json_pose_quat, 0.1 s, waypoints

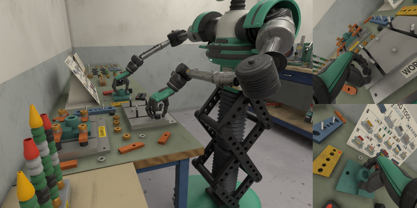R 494 -432 50, 5 -1 -100, 98 -17 5, 40, tips 15 17 124, 24 72 125, 6 72 125, -10 40 63, -21 39 57. L 397 21 49, 6 0 -100, -99 16 -6, 35, tips 15 -22 125, 24 -72 125, 6 -72 126, -10 -40 66, -22 -39 59. Base. Camera 650 775 381, -29 -90 -33, -95 32 -1
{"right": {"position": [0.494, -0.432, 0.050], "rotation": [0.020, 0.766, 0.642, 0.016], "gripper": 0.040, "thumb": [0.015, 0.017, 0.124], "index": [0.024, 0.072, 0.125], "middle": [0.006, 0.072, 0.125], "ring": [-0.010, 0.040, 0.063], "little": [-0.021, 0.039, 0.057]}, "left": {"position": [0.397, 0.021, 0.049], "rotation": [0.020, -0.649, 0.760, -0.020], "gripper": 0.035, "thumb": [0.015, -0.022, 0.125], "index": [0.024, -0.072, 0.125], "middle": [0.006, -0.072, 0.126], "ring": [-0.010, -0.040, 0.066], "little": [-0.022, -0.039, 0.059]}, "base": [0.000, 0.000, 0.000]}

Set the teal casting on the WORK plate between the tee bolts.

{"right": {"position": [0.494, -0.432, 0.062], "rotation": [0.022, 0.766, 0.643, 0.015], "gripper": 0.026, "thumb": [0.019, 0.058, 0.110], "index": [0.021, 0.049, 0.118], "middle": [0.005, 0.051, 0.117], "ring": [-0.010, 0.040, 0.061], "little": [-0.020, 0.040, 0.055]}, "left": {"position": [0.398, 0.021, 0.061], "rotation": [0.019, -0.646, 0.763, -0.018], "gripper": 0.036, "ring": [-0.010, -0.040, 0.065], "little": [-0.021, -0.039, 0.059]}, "base": [0.000, 0.000, 0.001]}
